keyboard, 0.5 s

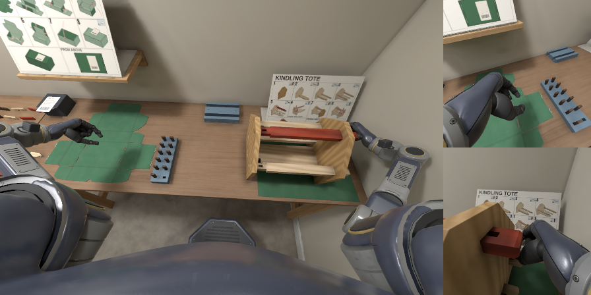R 490 582 400, -59 74 32, 16 -28 95, 0, tips 17 38 124, 16 56 125, 7 45 63, -10 43 56, -22 42 51. L -490 533 346, 50 87 -3, -6 0 -100, 9, tips 15 -30 125, 15 -63 126, 6 -44 75, -10 -40 66, -22 -39 60. Base. Head 4 60. Camera 1604, 0 87 50, 100 0 0

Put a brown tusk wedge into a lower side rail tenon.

R> a7 f2 w3 q2
